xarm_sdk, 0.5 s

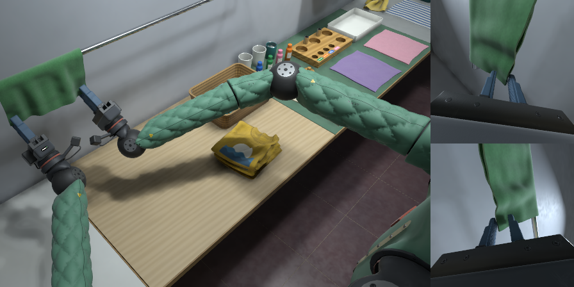R 1023 268 354, 77 17 61, -62 -1 79, 26. L 1019 469 361, 79 12 61, 61 0 -79, 26. Base. Camera 144 620 1027, 48 -51 -71, -71 -70 2
right.set_servo_cartesian([1022.9, 267.8, 354.4, 52.3, 5.9, 98.1])
right.set_gripper_position(197)
left.set_servo_cartesian([1019.5, 468.9, 360.6, -52.6, -4.0, -84.6])
left.set_gripper_position(203)
base.move(0.0, 0.0, 0.0)

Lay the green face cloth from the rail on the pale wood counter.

right.set_servo_cartesian([1023.0, 267.6, 354.3, 52.4, 5.9, 98.1])
right.set_gripper_position(109)
left.set_servo_cartesian([1019.6, 468.8, 361.2, -52.3, -3.7, -84.6])
left.set_gripper_position(126)
base.move(0.1, 0.0, 0.0)
